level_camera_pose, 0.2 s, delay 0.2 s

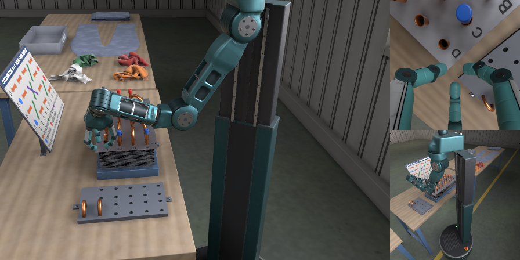R -314 706 1241, -7 98 20, 40 21 -89, 30, tips 0 -23 152, 20 11 153, -20 12 152. Base. Camera 869, 1 46 89, 100 -3 0
R422677560493598520540521411030t500500500i500500500m500500500 B500500500

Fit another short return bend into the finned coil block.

R425688538493599513536515408029i499500499
